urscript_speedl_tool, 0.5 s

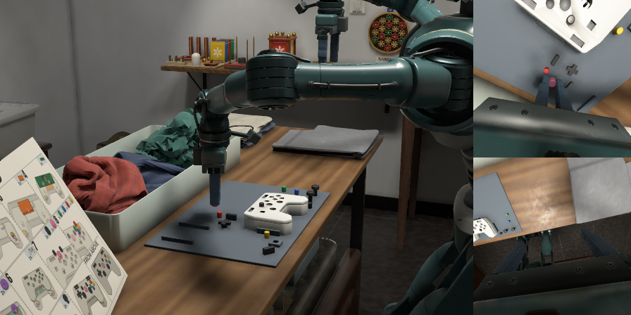R 238 251 1707, 0 100 0, 37 0 93, 110. L -50 492 1333, -1 100 0, -3 0 -100, 13. Base. Camera 1381, 0 29 96, 100 1 0

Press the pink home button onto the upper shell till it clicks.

speedl(in_tool([0.000, 0.000, 0.000, 0.00, 0.00, 0.00]), a=5) # right
rq_move(0) # right
speedl(in_tool([0.198, -0.014, -0.029, 0.00, 0.01, -0.31]), a=5) # left
rq_move(255) # left
set_base([0.000, 0.000, 0.000])
